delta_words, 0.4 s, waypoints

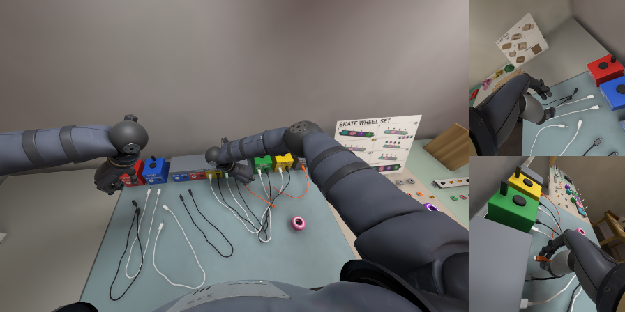R 48 630 387, 8 99 8, 99 -6 -15, 6, tips 14 35 125, 25 55 126, 7 57 125, -10 43 55, -22 42 51. L -342 436 253, -1 100 5, 96 0 29, 24, tips 15 -27 124, 23 -66 125, 6 -67 125, -10 -40 66, -21 -39 60. Base. Head -7 50. Camera 680, 0 77 64, 100 0 0

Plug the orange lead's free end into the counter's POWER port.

R left 3 down 2 away 24 tipnear 1 close 6t503518494i497490496m499491496r500500500l500500500 L right 0 open 1t500500500i500500500m500500500r499500500l500501500 B500500500
